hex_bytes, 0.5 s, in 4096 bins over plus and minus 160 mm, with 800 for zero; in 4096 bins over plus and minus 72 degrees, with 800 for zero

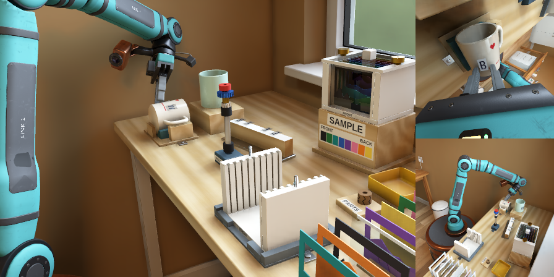R -165 357 1247, -10 74 -67, 33 -61 -72, 25. Base. Camera 1214, -3 36 93, 100 7 0

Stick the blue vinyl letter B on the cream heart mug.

8B180376B800800800E77800800800
